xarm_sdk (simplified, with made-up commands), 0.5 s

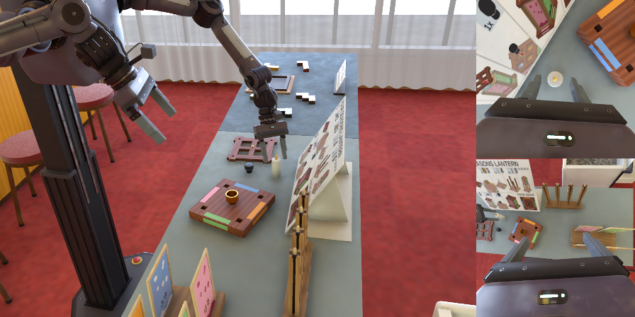R 421 -275 1253, 52 13 -84, 20 -98 -2, 110. L 564 214 874, 23 -41 -88, -87 -50 0, 58. Base. Camera 828 -1044 1694, -25 80 -54, 96 27 -6
right.set_servo_cartesian([421.4, -275.0, 1253.0, -178.5, -32.3, 11.0])
right.set_gripper_position(850)
left.set_servo_cartesian([563.7, 214.0, 873.5, 179.8, -27.9, -59.9])
left.set_gripper_position(445)
base.move(0.0, 0.0, 0.0)

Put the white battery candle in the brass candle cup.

right.set_servo_cartesian([421.2, -274.8, 1253.1, -178.4, -32.4, 10.9])
left.set_servo_cartesian([568.6, 204.9, 854.8, 180.1, -28.0, -59.9])
